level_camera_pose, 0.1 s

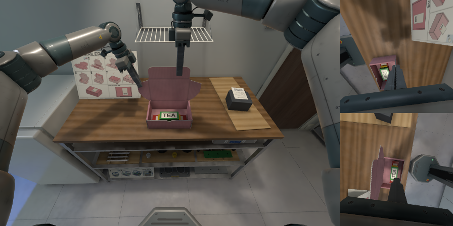R 40 289 502, -1 100 -6, 0 -6 -100, 0. L -163 413 592, 30 95 -1, 0 1 100, 2. Base. Head 0 47. Camera 604, 0 73 68, 100 0 0
R510572375499600494500494400000 L459603398530595499500501600002 B500500500 E500500

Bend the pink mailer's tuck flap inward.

R511571393500600492500492400000 L459604398531595500500500600000
